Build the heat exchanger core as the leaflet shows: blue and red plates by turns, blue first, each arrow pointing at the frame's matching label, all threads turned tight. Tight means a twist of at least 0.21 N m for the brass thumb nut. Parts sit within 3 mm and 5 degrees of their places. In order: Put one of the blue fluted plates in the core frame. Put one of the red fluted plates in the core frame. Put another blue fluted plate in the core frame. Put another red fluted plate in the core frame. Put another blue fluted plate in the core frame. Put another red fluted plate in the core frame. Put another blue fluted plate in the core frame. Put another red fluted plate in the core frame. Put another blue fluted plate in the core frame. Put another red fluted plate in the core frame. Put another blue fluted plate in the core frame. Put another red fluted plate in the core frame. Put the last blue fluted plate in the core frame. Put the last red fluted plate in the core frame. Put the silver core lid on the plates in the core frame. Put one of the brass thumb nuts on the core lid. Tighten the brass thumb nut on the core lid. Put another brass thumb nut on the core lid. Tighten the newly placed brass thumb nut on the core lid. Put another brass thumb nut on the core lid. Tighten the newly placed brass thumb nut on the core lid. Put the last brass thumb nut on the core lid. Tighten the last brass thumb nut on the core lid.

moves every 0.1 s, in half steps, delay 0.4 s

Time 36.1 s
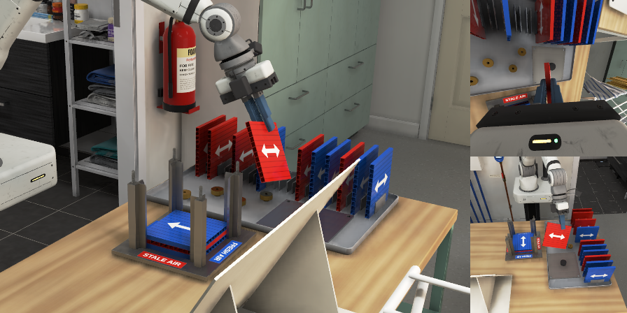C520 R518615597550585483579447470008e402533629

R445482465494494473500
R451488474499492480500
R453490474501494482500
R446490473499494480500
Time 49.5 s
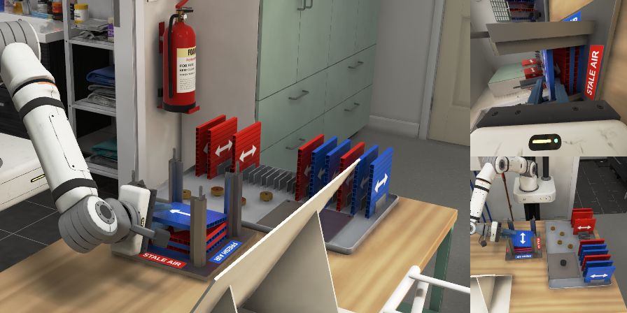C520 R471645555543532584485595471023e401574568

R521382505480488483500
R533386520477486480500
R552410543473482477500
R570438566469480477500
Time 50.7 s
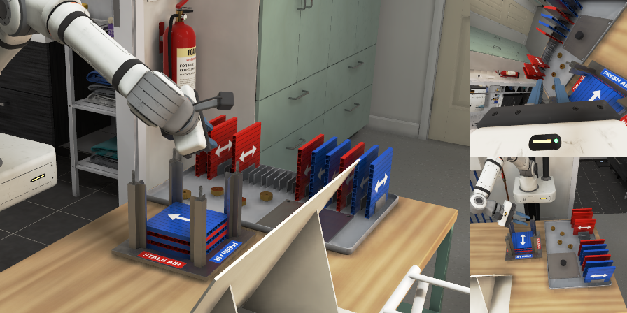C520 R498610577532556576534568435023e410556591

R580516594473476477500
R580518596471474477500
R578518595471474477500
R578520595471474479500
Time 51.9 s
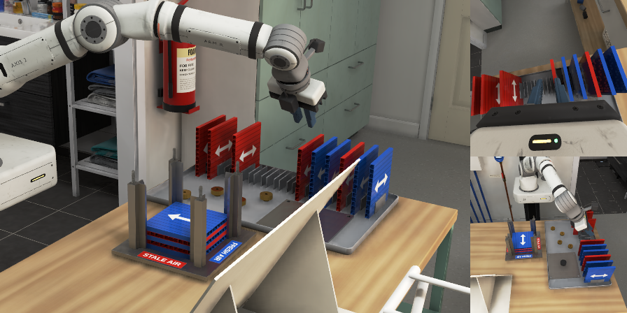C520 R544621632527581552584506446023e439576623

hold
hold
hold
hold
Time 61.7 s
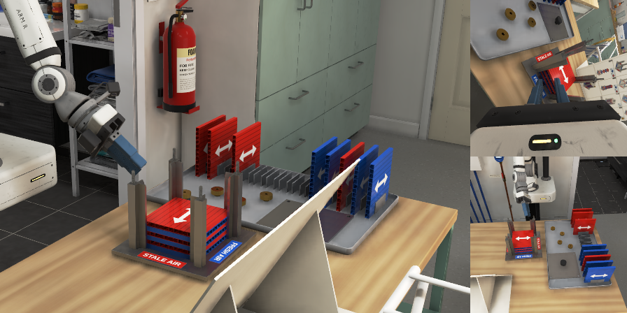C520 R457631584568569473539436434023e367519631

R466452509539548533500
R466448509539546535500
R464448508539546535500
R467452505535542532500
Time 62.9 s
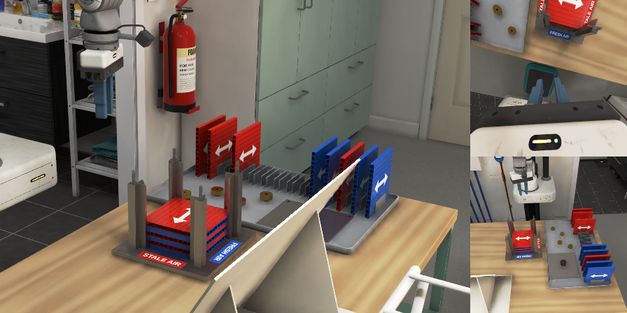C520 R440607590500600500482500402023e364518634

hold
R500496498
R500486498e500486500
R500470500e500468500
R500454500e500456500
R500446500e498454502
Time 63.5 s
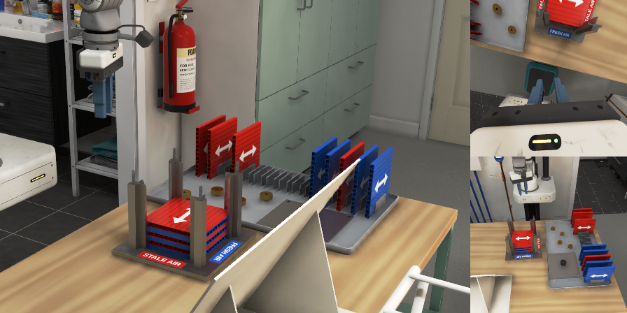C520 R440606589500600500482500402023e364518634

R500446500e498456502
R500454500e498456502
R500456502e500456500
R500458500e500456500
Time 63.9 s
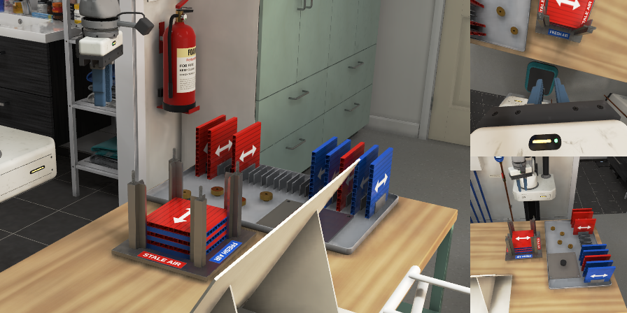C520 R440598589500600500482500402023e364510634

R500458500e500456500
R498458500e500456500
R500462500e502456500
R500474500e504462499
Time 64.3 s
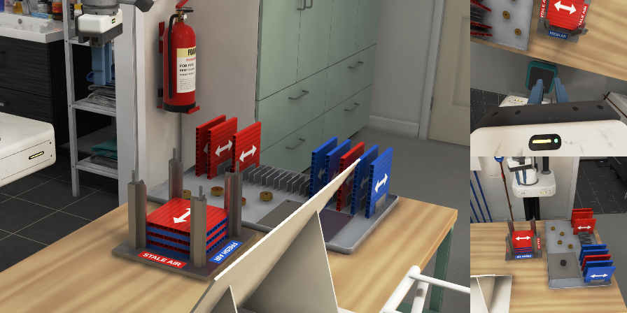C520 R440588590500600500482500402023e364501634

hold
R500498500
hold
hold
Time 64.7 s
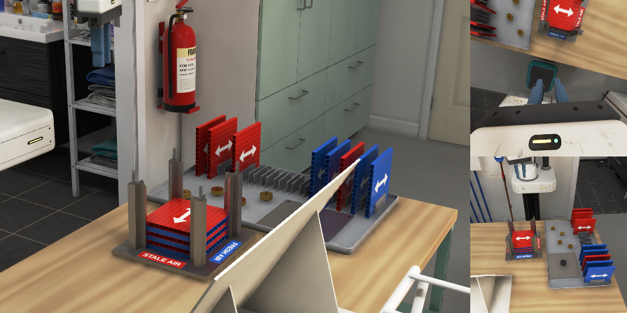C520 R440581590500600500482500402023e364492634

hold
B501500500
B507500500
B516500500
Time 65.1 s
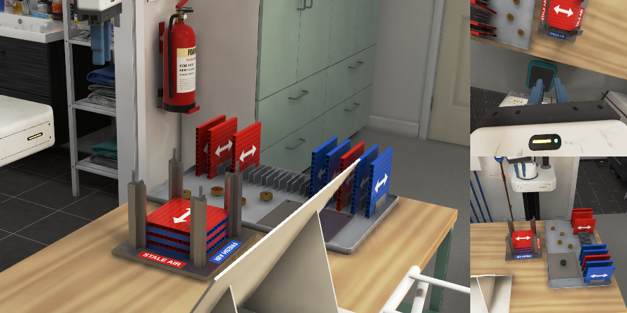C520 R440581590500600500482500402023e364492634

B526500499
B535500499
B541500499
B545500498
B547500498
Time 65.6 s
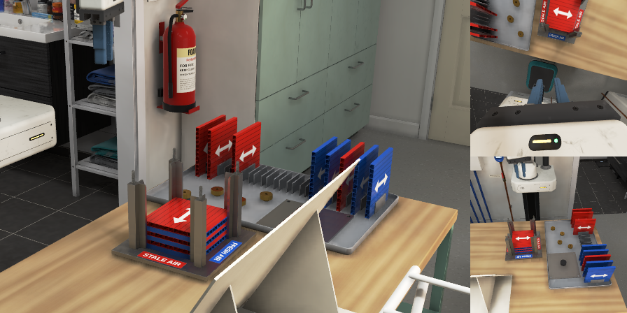C520 R443581588500600500482500402023e369492631

B545500497
B541500497
B534500497
B525500497
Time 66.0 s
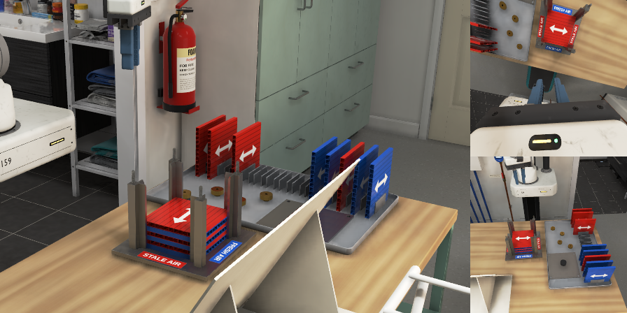C520 R461581578500600500482500402023e385492622

B514500497
hold
hold
hold
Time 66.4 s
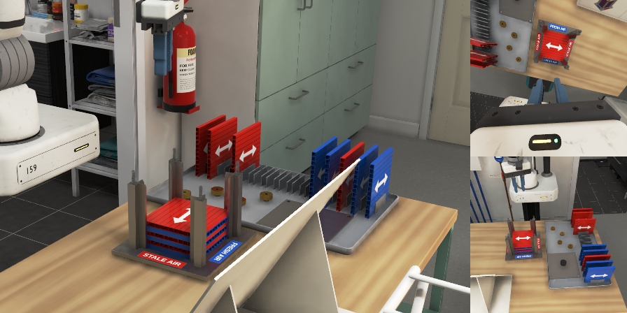C520 R472581571500600500482500402023e397492615

hold
hold
hold
R509504508500496500500 B500500500
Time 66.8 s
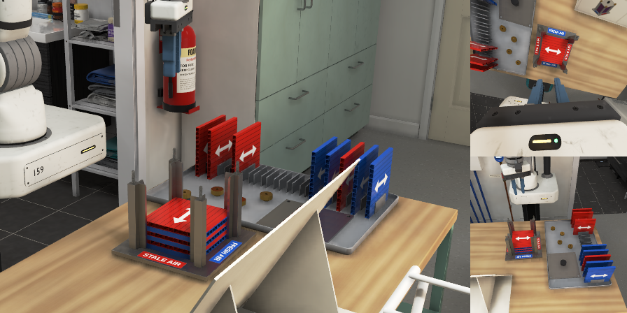C520 R474581570500600500482500402023e399492615

R524510514500490502500
R546520528499478504500
R564528541497468504500
R581536551497462504500
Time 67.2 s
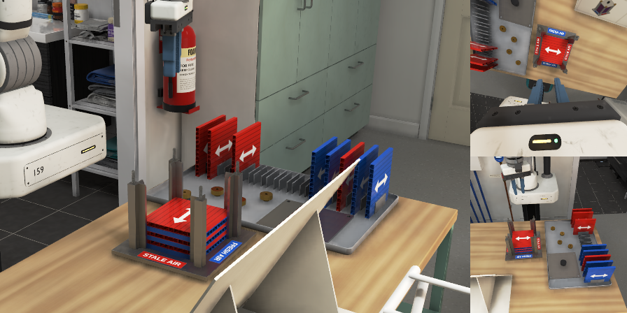C520 R474581570500600500482500402023e399492615

R592542559497458506500
R597544562499456506500
R597544562499454506500
R595544562497454504500
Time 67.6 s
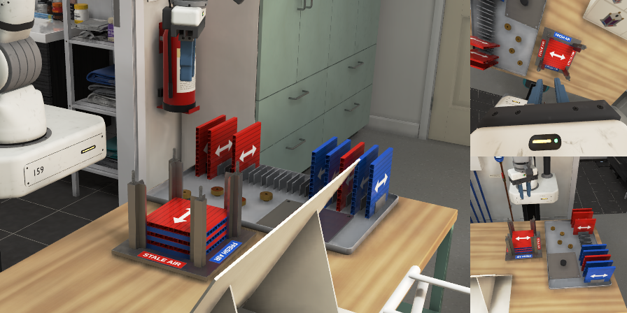C520 R485585577498600499499499400023e409494613

R595544562497456504500
R597544564497456506500
R597546562497456506500
R595548564499456504500
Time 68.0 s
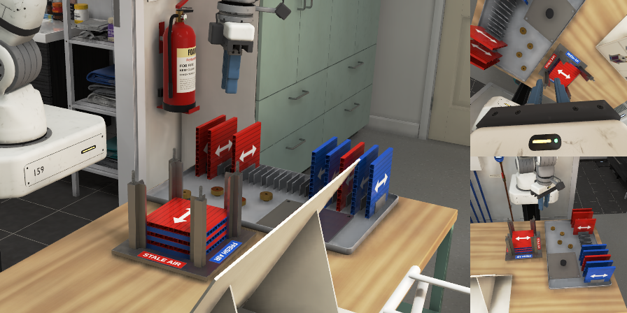C520 R504594590493600496530498405023e427501613

R593548564499456504500
R593548562497458504500
R591552561497460504500
R577552553497464504500
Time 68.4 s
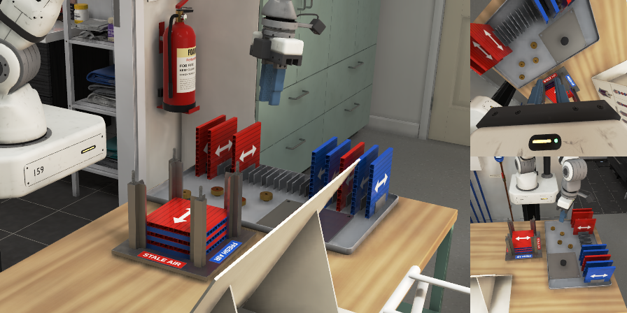C520 R525604603491599491559498419023e446512618

R560548540497470504500
R537538524500482500500
R517528511
R504514503500498498500
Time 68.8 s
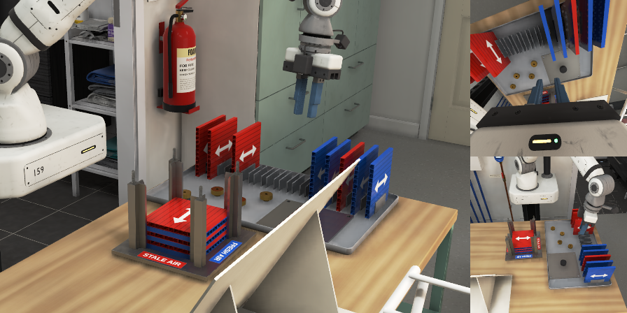C520 R543614616491599487580500440023e462528624

hold
R500500500500500500500
hold
hold
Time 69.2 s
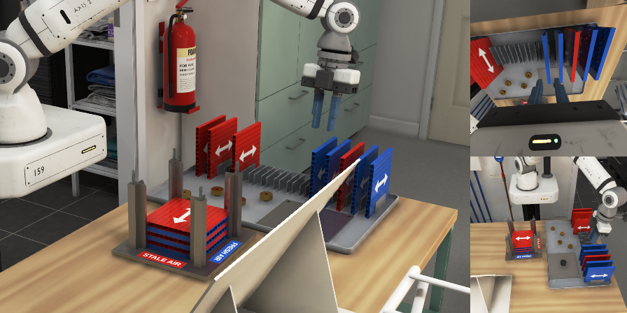C520 R550622621491598485586500449023e467535626

R500508500
R500520502
R500530502
R499536504
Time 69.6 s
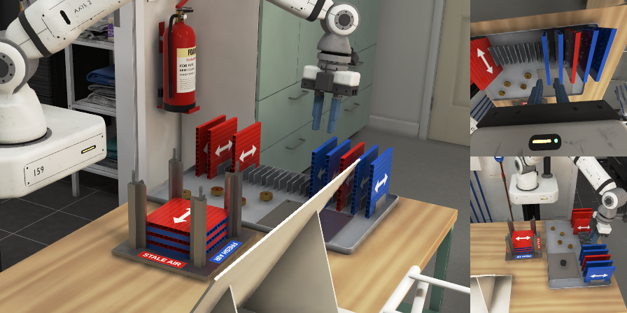C520 R550622620491598485586500450023e467535626

R500542502
R500544502
R500538500
R500528500
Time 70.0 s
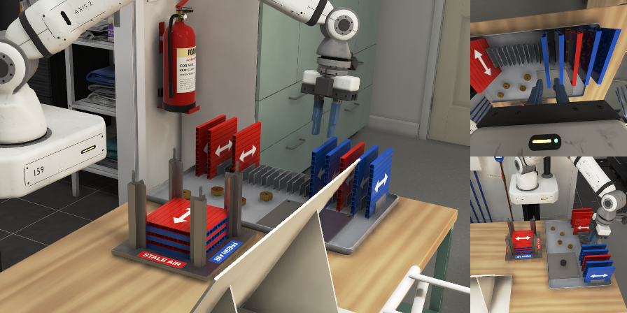C520 R550628621491598485586500450023e468537626

R500512500500500498500
R498504500
hold
R500500500500500500484
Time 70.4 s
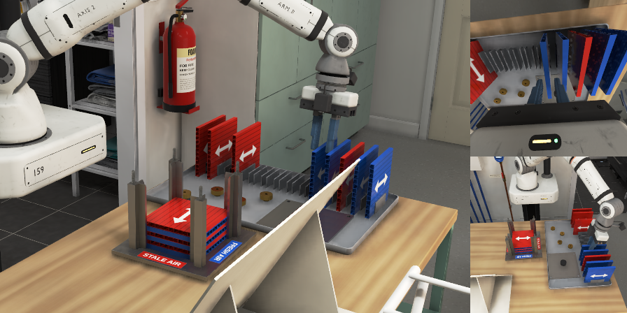C520 R550635621491598485586500450023e470540626

hold
hold
hold
hold
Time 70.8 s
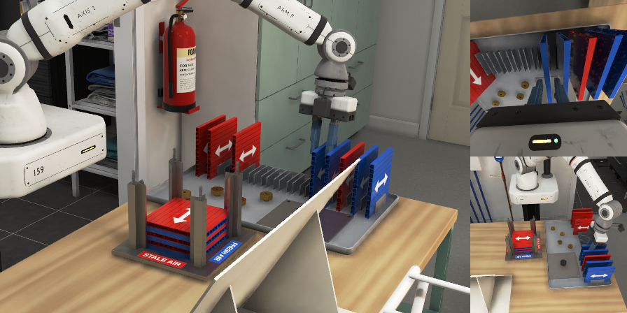C520 R550636621492599485586499449023e470540626

hold
R500484500500500500497
R498464500
R491438494496504501500
R476420488489514502500
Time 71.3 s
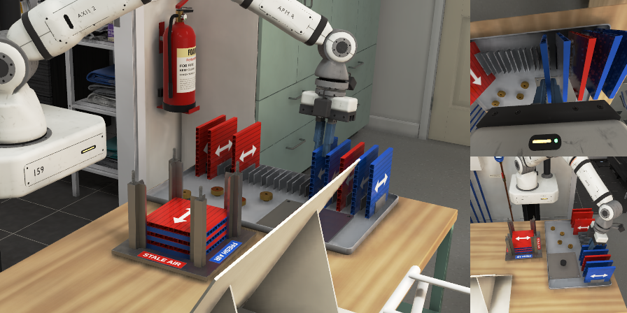C520 R550636621492599485586500450008e470540626

R450416474473530504500
R424420457459546504500
R413428448449554500500
R413432446446556497500
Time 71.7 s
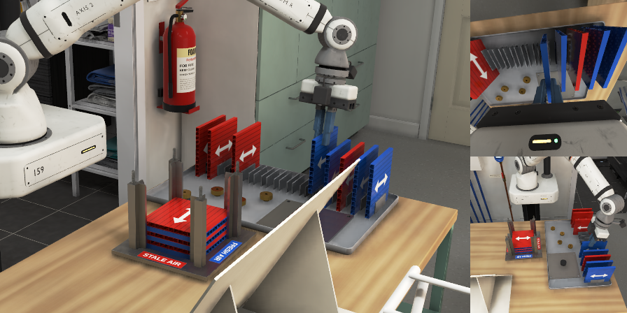C520 R548625620490598482584499446008e467534627

R420438443444554493500
R429442438443552489500
R432450432442552485500
R430460428440550480500
